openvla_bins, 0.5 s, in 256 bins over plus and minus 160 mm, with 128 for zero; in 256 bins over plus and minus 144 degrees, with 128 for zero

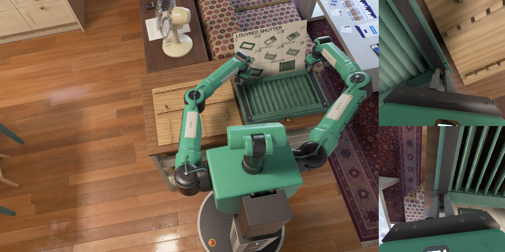R 713 -340 1723, 6 45 89, -89 43 -16, 12. L 296 -259 1728, 9 45 89, -88 -39 29, 12. Base. Camera 1504, -10 -46 -88

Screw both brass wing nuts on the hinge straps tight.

127 125 122 128 123 118 91 128 124 122 127 123 118 91 128 128 128
